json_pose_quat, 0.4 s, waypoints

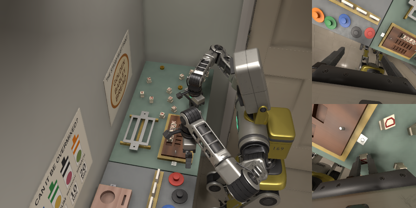R 305 -217 24, 0 0 -100, 65 -76 0, 20. L 325 229 242, 0 0 -100, 7 -100 0, 110. Base. Camera 345 1084 1382, 8 -70 -71, -99 -10 -2
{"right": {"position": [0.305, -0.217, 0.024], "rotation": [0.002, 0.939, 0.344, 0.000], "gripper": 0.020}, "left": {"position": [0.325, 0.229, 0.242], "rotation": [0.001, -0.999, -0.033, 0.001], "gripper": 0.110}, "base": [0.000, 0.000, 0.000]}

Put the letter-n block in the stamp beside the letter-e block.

{"right": {"position": [0.305, -0.216, 0.032], "rotation": [0.002, 0.939, 0.345, 0.000], "gripper": 0.000}, "base": [0.000, 0.000, -0.001]}
